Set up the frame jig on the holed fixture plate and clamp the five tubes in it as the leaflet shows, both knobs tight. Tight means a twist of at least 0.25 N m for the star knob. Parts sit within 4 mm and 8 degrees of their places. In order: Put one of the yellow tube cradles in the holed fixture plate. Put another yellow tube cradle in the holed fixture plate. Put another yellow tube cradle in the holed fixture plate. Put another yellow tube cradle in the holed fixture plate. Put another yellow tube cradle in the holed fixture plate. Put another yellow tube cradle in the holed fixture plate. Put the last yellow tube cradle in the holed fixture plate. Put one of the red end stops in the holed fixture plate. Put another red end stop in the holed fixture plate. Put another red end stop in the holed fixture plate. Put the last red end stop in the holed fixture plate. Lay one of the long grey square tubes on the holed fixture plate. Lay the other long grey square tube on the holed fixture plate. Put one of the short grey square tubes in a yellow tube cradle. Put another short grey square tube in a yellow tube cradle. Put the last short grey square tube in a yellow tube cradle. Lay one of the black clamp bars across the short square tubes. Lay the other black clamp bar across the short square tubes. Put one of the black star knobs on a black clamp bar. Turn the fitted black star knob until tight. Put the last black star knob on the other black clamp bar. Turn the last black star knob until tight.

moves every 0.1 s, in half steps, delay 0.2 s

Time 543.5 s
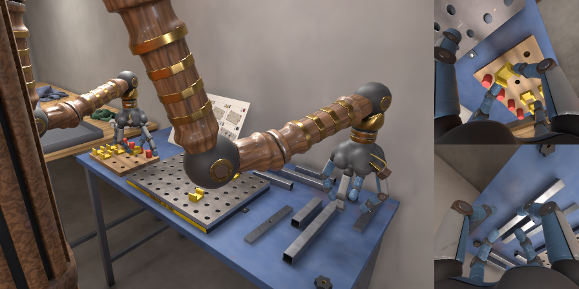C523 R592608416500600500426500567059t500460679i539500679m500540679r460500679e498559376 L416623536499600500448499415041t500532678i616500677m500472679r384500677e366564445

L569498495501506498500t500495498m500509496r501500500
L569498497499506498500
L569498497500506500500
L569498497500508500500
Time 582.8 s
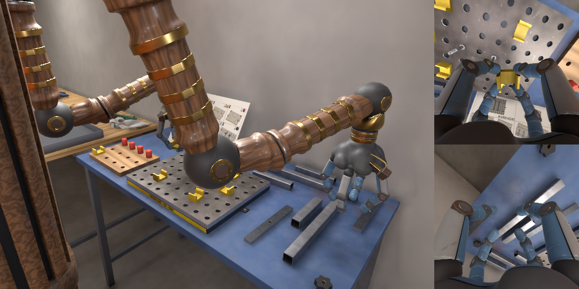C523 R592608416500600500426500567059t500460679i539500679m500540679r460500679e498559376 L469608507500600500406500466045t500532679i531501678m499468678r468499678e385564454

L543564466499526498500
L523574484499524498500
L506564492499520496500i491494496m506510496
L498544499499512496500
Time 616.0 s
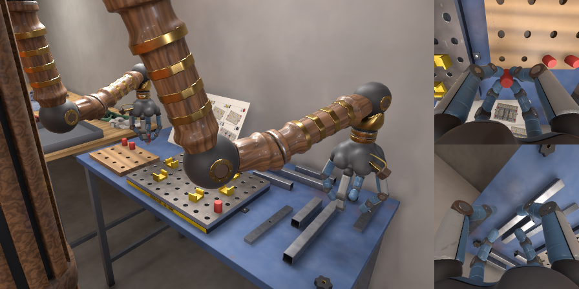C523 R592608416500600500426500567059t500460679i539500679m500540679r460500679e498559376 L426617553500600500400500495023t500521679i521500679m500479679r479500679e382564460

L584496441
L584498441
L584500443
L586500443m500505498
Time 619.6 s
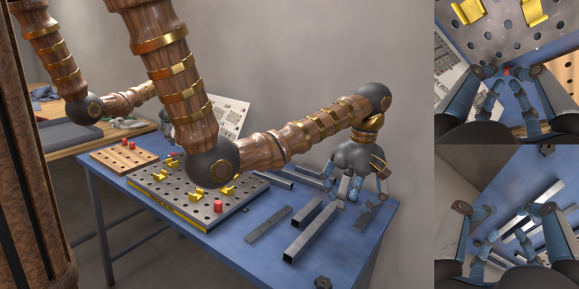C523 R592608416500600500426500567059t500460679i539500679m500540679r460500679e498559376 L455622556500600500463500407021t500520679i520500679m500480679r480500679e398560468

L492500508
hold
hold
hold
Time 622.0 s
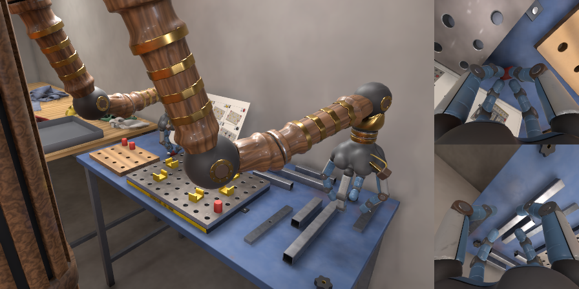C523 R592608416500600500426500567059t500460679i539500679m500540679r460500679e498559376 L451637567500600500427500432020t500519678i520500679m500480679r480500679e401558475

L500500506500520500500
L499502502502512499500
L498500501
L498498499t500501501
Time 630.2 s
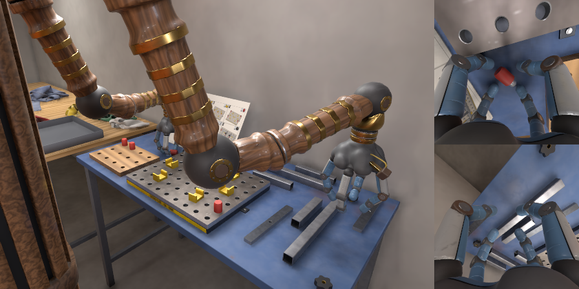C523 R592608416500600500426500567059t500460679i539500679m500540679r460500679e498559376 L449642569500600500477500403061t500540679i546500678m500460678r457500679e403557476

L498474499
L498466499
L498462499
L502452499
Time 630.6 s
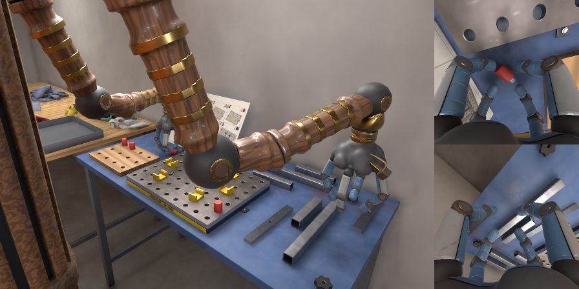C523 R592608416500600500426500567059t500460679i539500679m500540679r460500679e498559376 L449639569500600500477500403061t500540679i541500678m500460678r459500679e403557475

L508442498
L512432497
L512430497
L507444496
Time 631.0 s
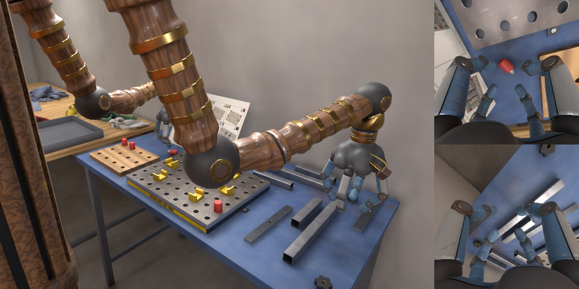C523 R592608416500600500426500567059t500460679i539500679m500540679r460500679e498559376 L450627569500600501477501403061t500540679i541500678m500460678r459500679e403557475

L505462497
L501482498
L498494501
hold
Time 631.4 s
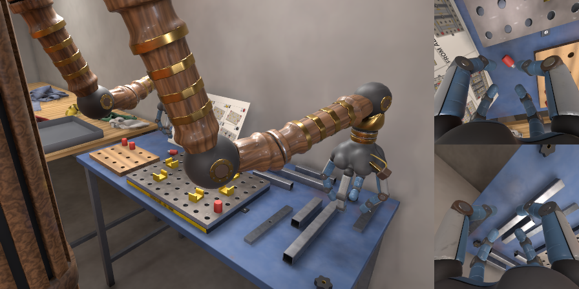C523 R592608416500600500426500567059t500460679i539500679m500540679r460500679e498559376 L452616568500600501477501403061t500540679i541500678m500460678r459500679e404557475

hold
Li501500501m500499501r499500501
Lt500510503i516500505m500490503r486500504
Lt500528506i551500505m500468506r452500505
Lt500554503i582500492m500447503r421500493
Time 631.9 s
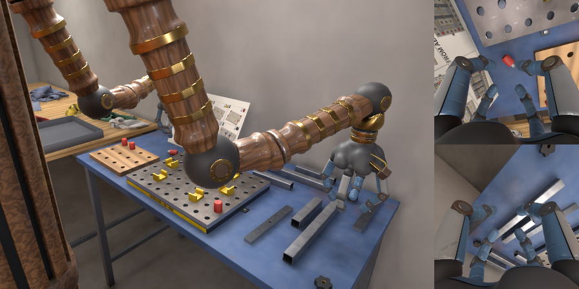C523 R592608416500600500426500567059t500460679i539500679m500540679r460500679e498559376 L452616568500600500477500403062t500541679i542500679m500459679r458500679e405556475

Lt500555497i581500478m500444497r416500477
Lt500536495i547500481m500460494r442500475
Lt500518496i520500487m500480495r471500482
Lt500508498i513500490r488500491
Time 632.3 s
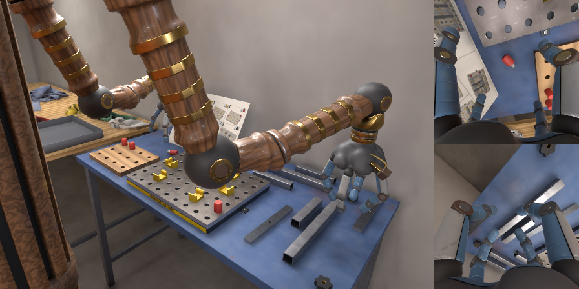C523 R592608416500600500426500567059t500460679i539500679m500540679r460500679e498559376 L452616568500600500477500403177t500599682i628500671m500403682r374500671e405556475

hold
Li507500494
Lt500492500m500502500
L501498498498502499500t500486500m500508500
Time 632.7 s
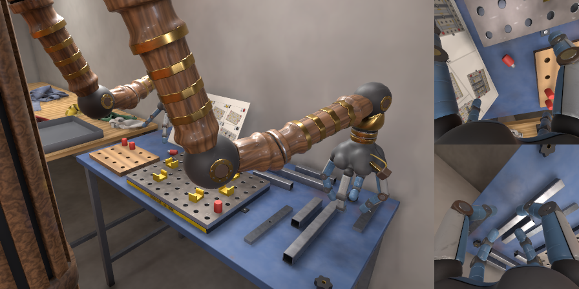C523 R592608416500600500426500567059t500460679i539500679m500540679r460500679e498559376 L452616568500600500477500403196t500611679i645500659m500391679r354500657e405556475

L505498497498504499500t500488500m500511500
Lt500491500m500511500
L499498498500502500500t500494500m500511500
Lt500495500m500511500
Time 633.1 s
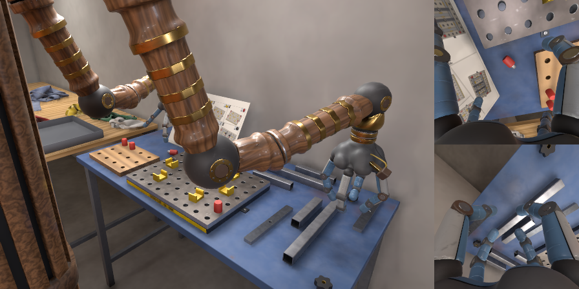C523 R592608416500600500426500567059t500460679i539500679m500540679r460500679e498559376 L453616568500600499476499403175t500596679i643500660m500402679r354500657e405556476

L498502499t500496500m500511500
L498516499t500494500m500511500
L498536499t500493500m500511500
L498558501t500492500m500511500e506500498
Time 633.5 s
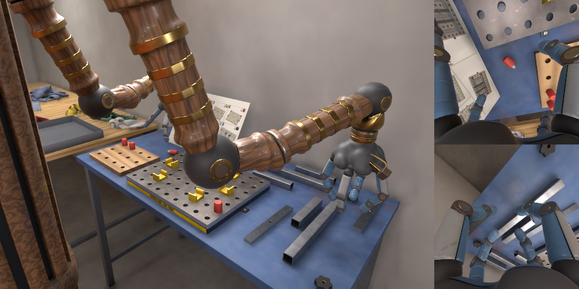C523 R592608416500600500426500567059t500460679i539500679m500540679r460500679e498559376 L453617568500600499475499403157t500590679i643500660m500414679r354500657e405556476

L498572501t500492500m500511500
L498566499t500492500m500511500
L496554499t500493500m500512500
L498542499t500492500m500512500
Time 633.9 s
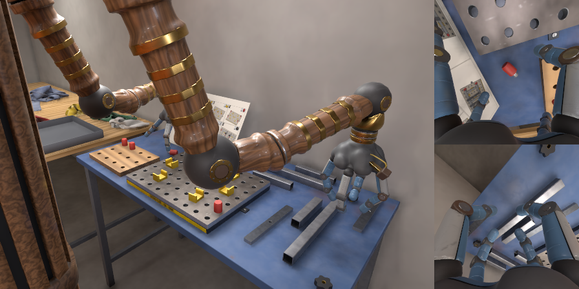C523 R592608416500600500426500567059t500460679i539500679m500540679r460500679e498559376 L453630568500600498475499403134t500580679i643500660m500427679r354500657e405556476

L498532499t500492500m500512500
L498528499t500491500m500513500
L498526499t500489500m500513500
L499514498t500488500m500513500
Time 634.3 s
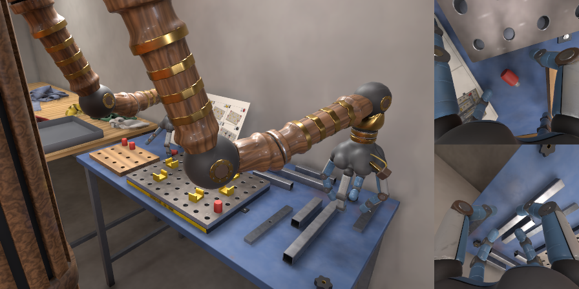C523 R592608416500600500426500567059t500460679i539500679m500540679r460500679e498559376 L453640568500600499475499403106t500569679i643500660m500443679r354500657e405556476

L499502498t500488500m500513500
Lt500487500m500513500
L496500499t500494500m500506500
Lt500494500m500507500
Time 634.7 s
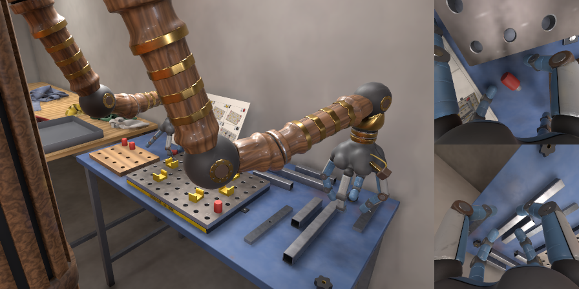C523 R592608416500600500426500567059t500460679i539500679m500540679r460500679e498559376 L453642568500600499475499403079t500556679i643500660m500457679r354500657e405556476

Lt500494500m500506500
Lm500506500
Lt500494500m500506500
Lt500494500m500506500
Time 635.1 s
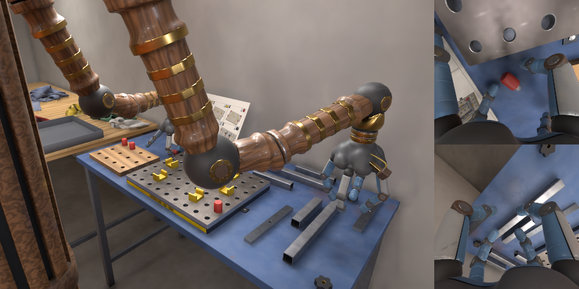C523 R592608416500600500426500567059t500460679i539500679m500540679r460500679e498559376 L453642568500600499475499403061t500546679i643500660m500465679r354500657e405556476

Lt500494500m500506500
Lt500494500m500506500
Lt500494500m500506500
Lt500494500m500506500
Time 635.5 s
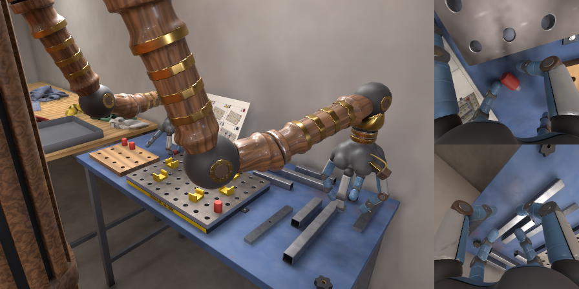C523 R592608416500600500426500567059t500460679i539500679m500540679r460500679e498559376 L453642568500600499475499403047t500539679i643500660m500472679r354500657e405556476

Lt500494500m500506500
Lt500494500m500506500
Lt500494499m500501499
Lt500494499
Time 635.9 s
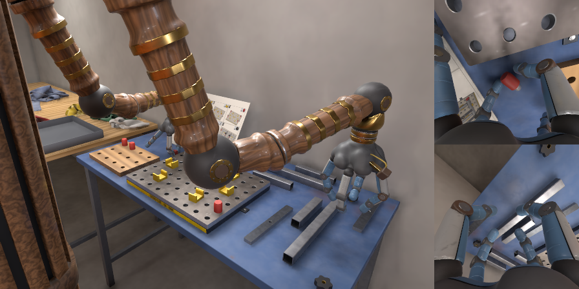C523 R592608416500600500426500567059t500460679i539500679m500540679r460500679e498559376 L453642568500600499475499403032t500531679i643500660m500480680r354500657e405556476

Lt500494500
hold
Lt500500499m500502499
Lt500498498i500500499m500507497r502500502
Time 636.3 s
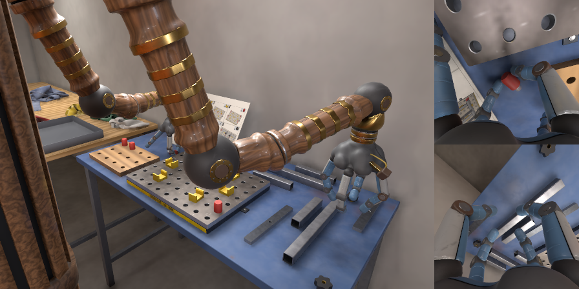C523 R592608416500600500426500567059t500460679i539500679m500540679r460500679e498559376 L453643568500600499475499403026t500524679i643500660m500479679r354500657e405556476

Lt500497497i496500503m500508496r507500506
Lt500496498i494500505m500507497r509500507
Li495500504r509500507
L498494499i497500502r508500506
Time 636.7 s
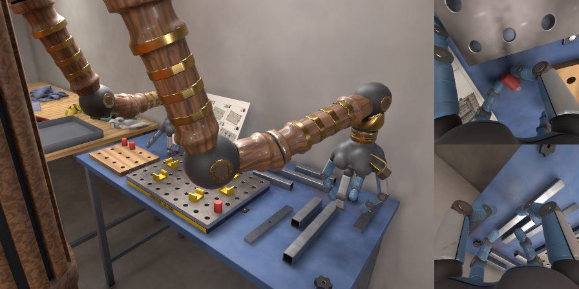C523 R592608416500600500426500567059t500460679i539500679m500540679r460500679e498559376 L453643568500600499475499403024t500524678i638500665m500481678r358500661e405556476

L498488499r508500506
L499482498i499500500r508500505
L500480500
L498478501i503500498r504500502
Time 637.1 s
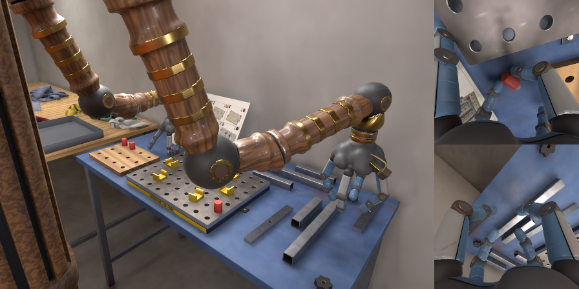C523 R592608416500600500426500567059t500460679i539500679m500540679r460500679e498559376 L453641568500600499475499403024t500524678i630500670m500481678r368500669e405556476

L498474499r505500503
L498470499
L498468501r505500502
L498464501
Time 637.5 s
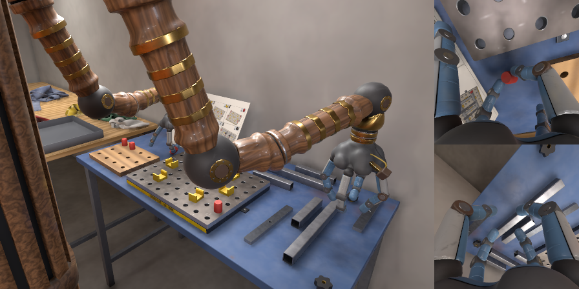C523 R592608416500600500426500567059t500460679i539500679m500540679r460500679e498559376 L453635568500600499475500403024t500524678i630500671m500481678r376500673e405557475

L498464499r502500501
L496480499m500502499
Lt500499500
L498500501t500500502i516500487m500499503r475500483
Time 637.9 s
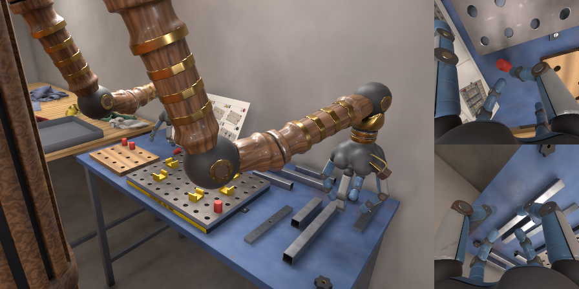C523 R592608416500600500426500567059t500460679i539500679m500540679r460500679e498559376 L453629568501600500475500403015t500521676i630500670m500486676r379500674e405557475

hold
L498498499t500498502i513500489m500500503
Lt500496501m500503501
Lt500495500m500505500
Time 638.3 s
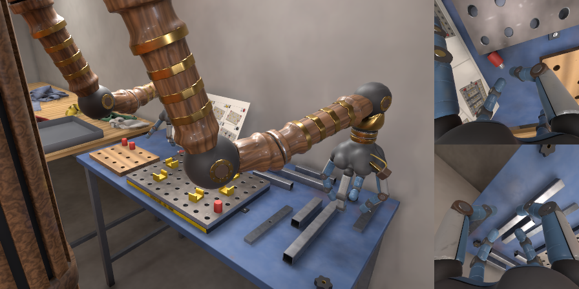C523 R592608416500600500426500567059t500460679i539500679m500540679r460500679e498559376 L453629568500600499475499403016t500521678i642500662m500485678r357500660e405557475

Lt500495500m500506500
Lt500495500m500506500
Lt500495500m500505499
Lt500495500
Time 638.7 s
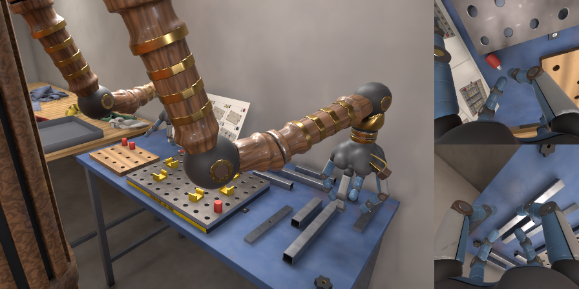C523 R592608416500600500426500567059t500460679i539500679m500540679r460500679e498559376 L453629568500600499475499403006t500515679i643500661m500490680r354500658e405557475

Lt500495500
Lt500499500i505500496m500497500
L515498500502508499500t500506500m500491500
L534496504502518499500t500512501i503500497m500486500
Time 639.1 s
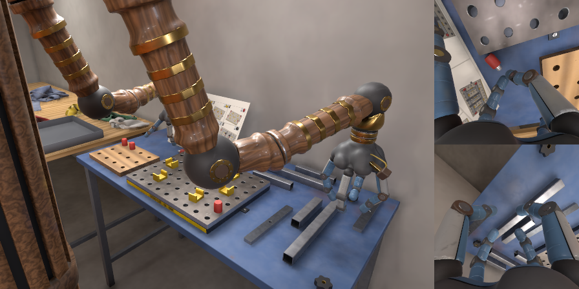C523 R592608416500600500426500567059t500460679i539500679m500540679r460500679e498559376 L453629568500600499475499403000t500510680i643500661m500492679r354500658e405557475

L542494504500522500500t500515499m500483500
L540494504500520500500t500513499m500485500
L526494504502514499500
hold
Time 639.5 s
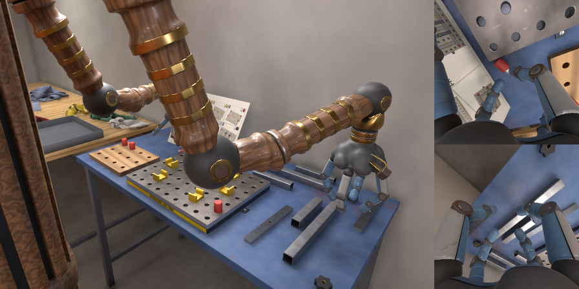C523 R592608416500600500426500567059t500460679i539500679m500540679r460500679e498559376 L461628569500600500461500408030t500525679i646500657m500476678r354500658e409554478

hold
hold
hold
hold
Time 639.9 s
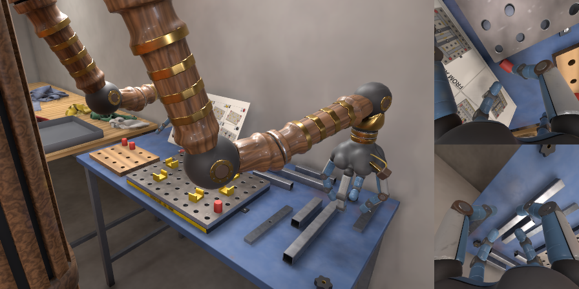C523 R592608416500600500426500567059t500460679i539500679m500540679r460500679e498559376 L463628569500600500459500409038t500528679i646500657m500471679r354500658e410554478

L499516498
L499530496498500501500
L497534497
L498532499
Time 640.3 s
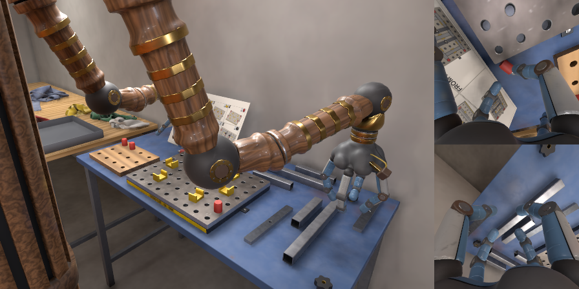C523 R592608416500600500426500567059t500460679i539500679m500540679r460500679e498559376 L463630569500600500459500409038t500529679i646500657m500471679r354500658e410554478

L498530499
L498528501
L498528501
L498526499
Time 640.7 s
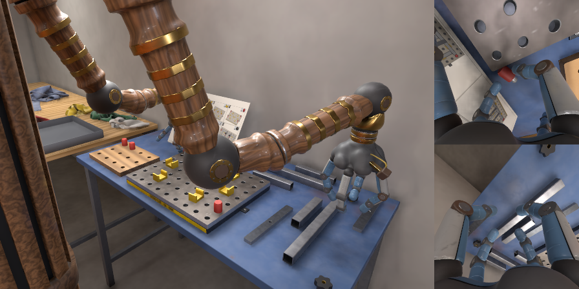C523 R592608416500600500426500567059t500460679i539500679m500540679r460500679e498559376 L463638569500600499459499409038t500529679i646500657m500471679r354500658e410554479

L498514499
hold
hold
Lt500498500m500502500
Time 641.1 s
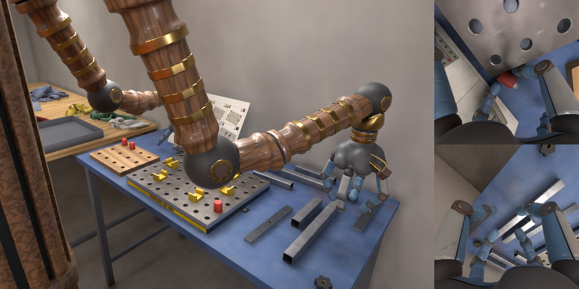C523 R592608416500600500426500567059t500460679i539500679m500540679r460500679e498559376 L463642569500600499459499409038t500529679i646500657m500471679r354500658e410553480

Lt500495500m500504500
Lm500504500
Lt500495500m500505500
Lt500496500m500505500
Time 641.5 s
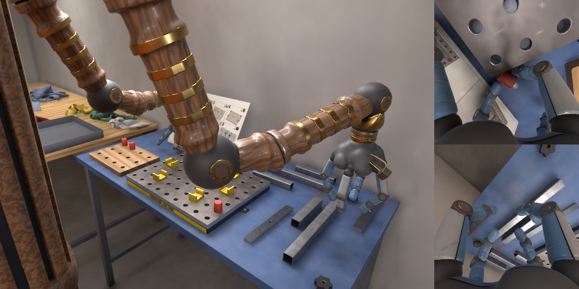C523 R592608416500600500426500567059t500460679i539500679m500540679r460500679e498559376 L463642569500600500459500409031t500524679i646500657m500474679r354500658e410553480

Lt500501500m500505500
Lt500501500m500505500
Lt500496499i499500501m500504498
Lt500492497i494500505m500508495r503500503
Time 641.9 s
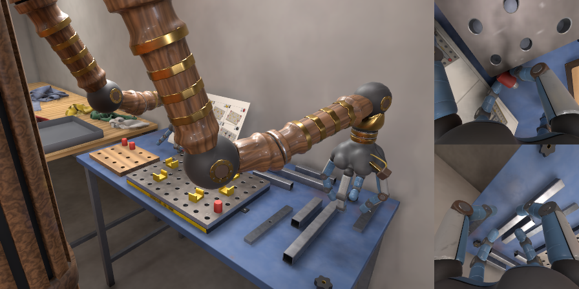C523 R592608416500600500426500567059t500460679i539500679m500540679r460500679e498559376 L463642569500600500459500409026t500524679i646500657m500478679r354500658e410553480

Lt500488495i493500506m500513492r508500506
Li492500506m500514492r509500508
Li492500506r508500506
Lt500490495i492500506r508500506
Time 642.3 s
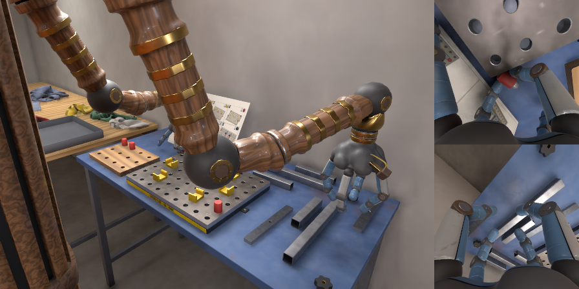C523 R592608416500600500426500567059t500460679i539500679m500540679r460500679e498559376 L463642569500600499459500409022t500521679i640500663m500479678r361500663e410553480

L498494499i492500505r508500506
L498490499i492500505r508500505
L498484501i492500505r507500505
L498480501i492500505
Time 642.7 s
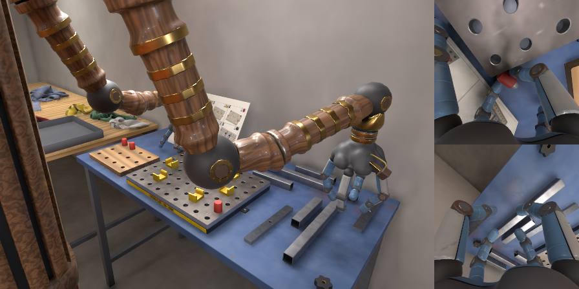C523 R592608416500600500426500567059t500460679i539500679m500540679r460500679e498559376 L463642569500600499459499409022t500521679i630500669m500479678r370500670e410554480

L498476499i491500505r504500502
L498472499i492500504r498500499
L498466499
L498464499i496500502r501500500
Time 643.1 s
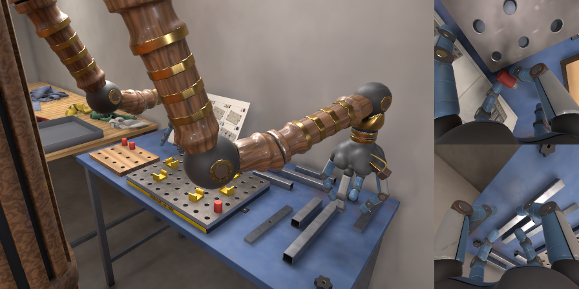C523 R592608416500600500426500567059t500460679i539500679m500540679r460500679e498559376 L463638569500600500459500409022t500521679i621500675m500479678r376500674e410554479

L498462499r501500500
L498462499
L498476501r504500502
L498492501
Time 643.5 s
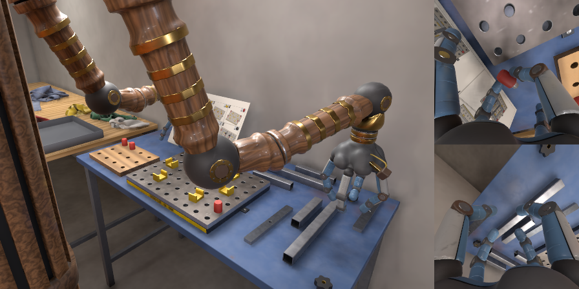C523 R592608416500600500426500567059t500460679i539500679m500540679r460500679e498559376 L463629569500600500459500409022t500521679i616500677m500479678r374500672e409554478

hold
Lm499513493r504500502
L498494499
L498478499500496500500
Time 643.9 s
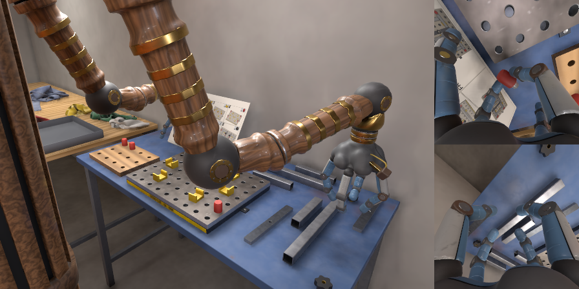C523 R592608416500600500426500567059t500460679i539500679m500540679r460500679e498559376 L463628569500600500459500409022t500521679i616500677m500479678r378500675e410554479

L499458496500490500500t500489494r502500501
L502440485500482500500
L506432467500472500500e510502481
L515446445500466500500
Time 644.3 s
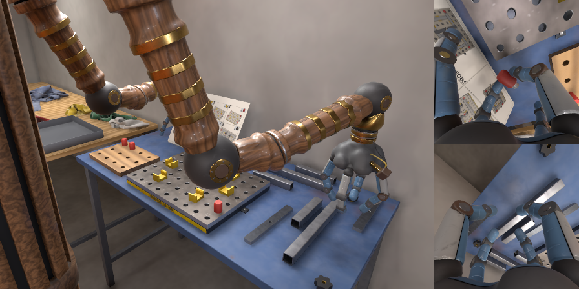C523 R592608416500600500426500567059t500460679i539500679m500540679r460500679e498559376 L463620567500600500466500406022t500521679i616500677m500479678r381500676e410554477

L524466424500464500500
L525484413499466502500
L527494412498466501500
L527498412498464501500
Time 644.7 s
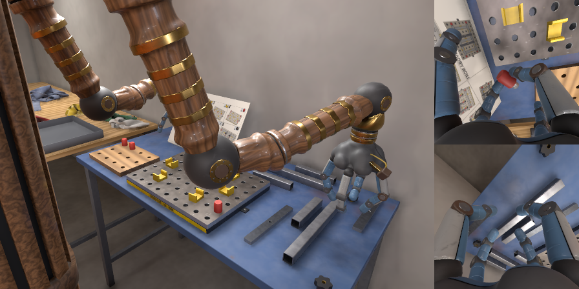C523 R592608416500600500426500567059t500460679i539500679m500540679r460500679e498559376 L467612555500600501489501401022t500520678i616500677m500479678r382500676e408557471

L525500411498466501500
L525500413498466499500
L525500413498466499500
L527500412498466501500
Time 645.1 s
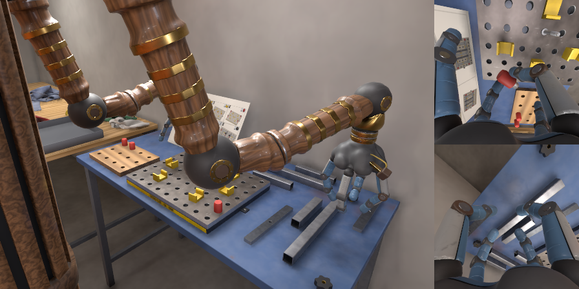C523 R592608416500600500426500567059t500460679i539500679m500540679r460500679e498559376 L473611535500600501516501401022t500520678i616500677m500479678r382500676e403560462

L527498412500466500500
L525498413500466500500
L525498413498466499500
L525500413498466499500
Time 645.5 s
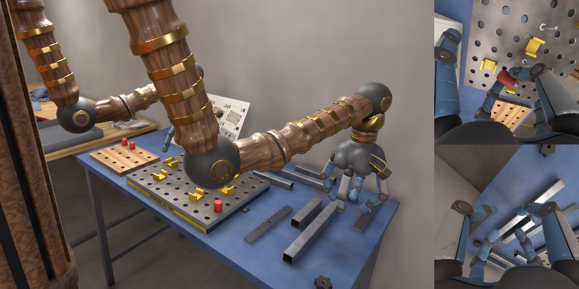C523 R592608416500600500426500567059t500460679i539500679m500540679r460500679e498559376 L481611513500600501545501411022t500520678i616500677m500479678r382500676e396562455

L525500413498466501500
L523498422498468501500
L518500433499474498500
L512504449499486498500
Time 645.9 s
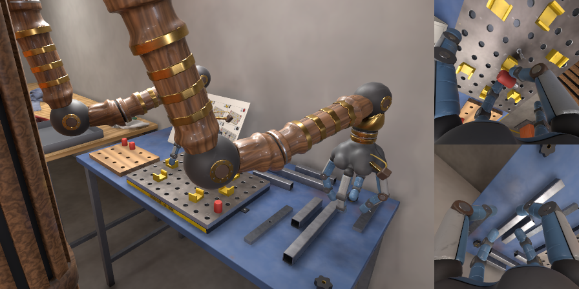C523 R592608416500600500426500567059t500460679i539500679m500540679r460500679e498559376 L487612494499600501567501426022t500520678i616500677m500479678r382500676e394563452

L508506467498494501500
L505512480m501513494r501500500
L499520490
L494518493
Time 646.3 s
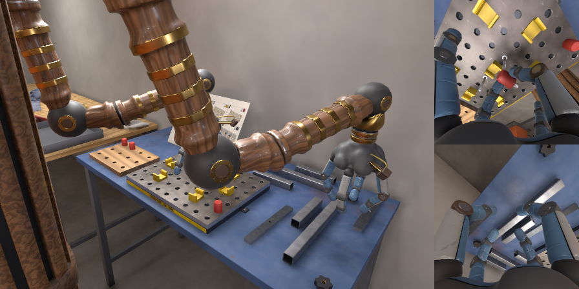C523 R592608416500600500426500567059t500460679i539500679m500540679r460500679e498559376 L490613486499600501572501431022t500520678i616500677m500479678r382500676e393563451

L492510494499500498500m499514493r502500500
L492508494
L493512496
L495514497
